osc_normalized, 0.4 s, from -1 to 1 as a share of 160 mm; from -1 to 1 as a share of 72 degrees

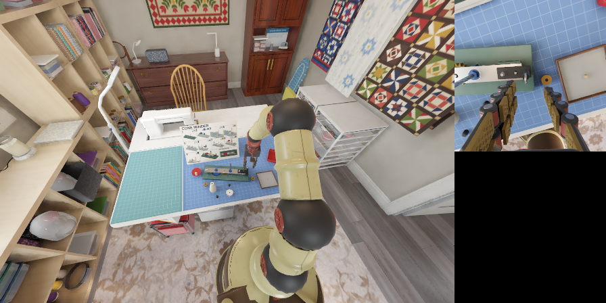R 563 -132 157, 0 0 -100, -36 -93 0, 42. Camera 52 169 988, 61 -18 -77, -28 -96 0

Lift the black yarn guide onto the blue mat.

[0.096, 0.108, -0.061, -0.006, -0.002, -0.653, 0.36]
